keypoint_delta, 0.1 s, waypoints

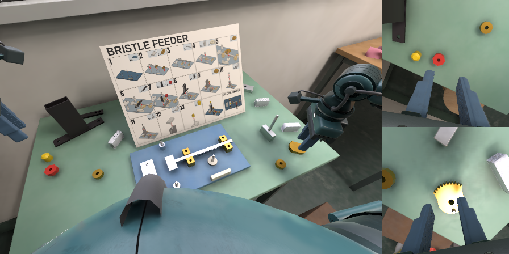R 336 408 286, 0 100 0, 34 0 94, 31. L -369 274 223, 0 100 0, 61 0 -79, 30. Base. Head -12 50. Camera 1257, 0 77 64, 100 0 0

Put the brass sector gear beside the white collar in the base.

R509505501492501472509501528 L499500500500499501500499501 B500500500 E500498
